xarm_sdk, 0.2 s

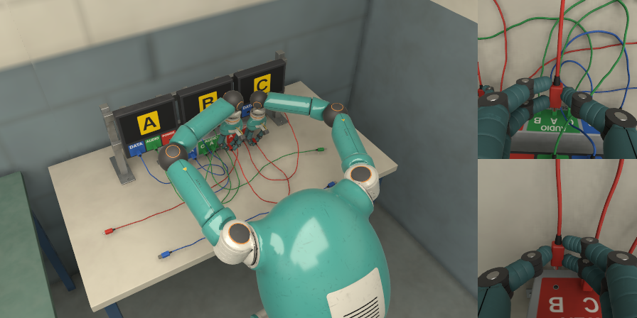R 637 -152 867, 11 1 -99, -7 100 0, 8, tips 0 -13 145, 12 13 146, -12 11 147. L 536 17 989, 12 2 -99, -4 100 2, 9, tips 0 11 145, 12 -14 147, -12 -15 146. Base. Camera -528 534 2087, 63 -33 -70, -48 -88 -2
right.set_servo_cartesian([636.5, -152.2, 867.3, 180.0, 6.3, -175.9])
right.set_gripper_position(56)
right.move_thumb(0.0, -13.0, 145.1)
right.move_index(11.5, 13.4, 146.1)
right.move_middle(-11.5, 11.4, 146.6)
left.set_servo_cartesian([536.2, 17.3, 989.1, 178.9, 6.8, -178.0])
left.set_gripper_position(58)
left.move_thumb(0.0, 11.5, 144.6)
left.move_index(11.5, -13.8, 146.5)
left.move_middle(-11.5, -14.6, 145.8)
base.move(0.0, 0.0, 0.0)

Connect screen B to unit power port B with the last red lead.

right.set_servo_cartesian([636.1, -152.8, 867.1, 180.0, 6.3, -176.0])
right.set_gripper_position(0)
right.move_thumb(0.0, 1.2, 139.0)
right.move_index(11.5, 3.2, 142.0)
right.move_middle(-11.5, -0.8, 141.5)
left.set_servo_cartesian([536.2, 17.4, 988.9, 178.9, 6.9, -178.0])
left.set_gripper_position(0)
left.move_thumb(0.0, -1.6, 138.5)
left.move_index(11.5, -1.8, 142.1)
left.move_middle(-11.5, -4.4, 141.8)
